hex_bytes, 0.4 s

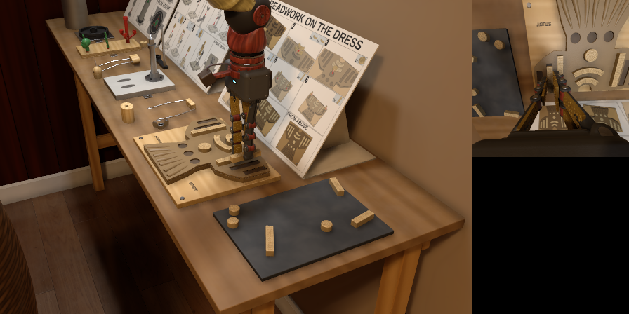R 21 514 887, 0 100 0, -44 0 90, 12. Camera 579, 0 52 86, 100 0 0

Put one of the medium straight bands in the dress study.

80B7F389A800800800FF4
